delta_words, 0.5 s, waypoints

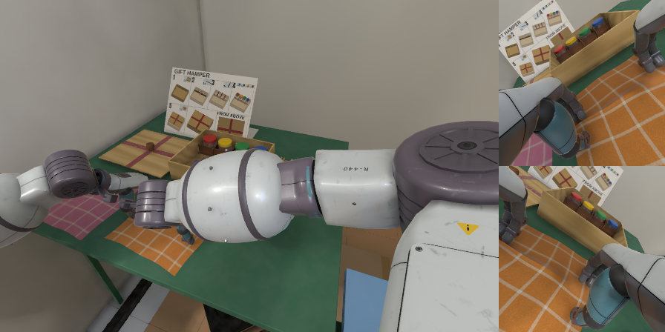R -139 555 439, 1 100 1, 38 -2 92, 52, tips 21 22 153, 30 94 154, 6 94 154. L -321 557 510, 1 100 0, -38 1 -92, 28, tips 22 -40 150, 30 -85 153, 6 -90 153. Base. Camera 1376, 1 60 80, 100 -1 0

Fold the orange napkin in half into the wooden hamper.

R right 1 down 4 away 1 tipaway 0 close 3t501500500i500497501m500496501 L down 1 tipaway 0 open 9t499512503i500496502m500502502 B500500500
